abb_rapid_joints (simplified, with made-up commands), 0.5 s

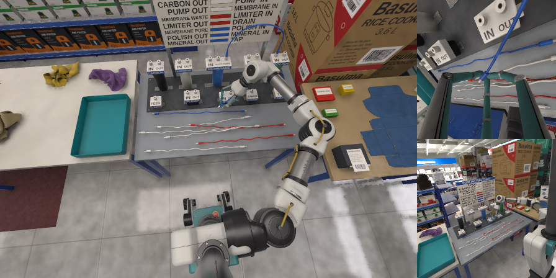R joints 98 47 -92 68 -65 78 -14, 678 -181 872, 1 45 -89, -84 -47 -25, 5, tips 0 -14 198, 4 5 196, -4 4 196. Torso joints 240. Base. Camera 159 -17 1736, 35 -5 -93, -16 -99 0
MoveAbsJ [97.7,47.1,-92.0,68.4,-64.9,77.7,-14.2], v10, fine, tool0;
g_MoveTo 4.6;
Set_thumb [0.0,-14.2,197.9];
Set_index [4.3,4.7,196.1];
Set_middle [-3.8,4.0,196.1];
Set_torso [239.7];
Set_base [0.0,0.0,0.0];

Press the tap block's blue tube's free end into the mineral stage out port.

MoveAbsJ [106.2,53.9,-91.4,77.3,-79.8,73.6,-20.3], v200, fine, tool0;
g_MoveTo 46.2;
Set_thumb [0.0,26.0,177.9];
Set_index [-16.5,-28.7,178.1];
Set_middle [16.3,-24.3,180.0];
Set_base [-0.1,0.1,0.0];
